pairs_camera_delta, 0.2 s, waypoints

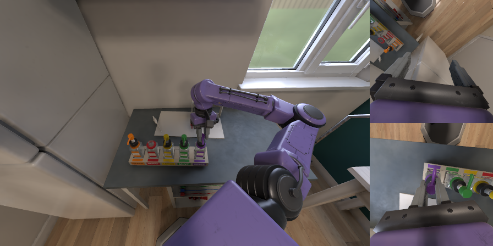R 80 63 555, 6 82 57, -95 22 -21, 23. L -399 61 101, 0 69 72, -79 44 -43, 94. Base. Head -38 46. Camera 649, 0 -69 -72

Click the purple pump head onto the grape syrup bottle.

R: position x=+0 y=+1 z=+1 rotation rx=-0.1 ry=+0.0 rz=+0.0 grip=-23 | L: position x=+0 y=+0 z=+1 | base forward=+0 left=+0 turn_left=+0.0
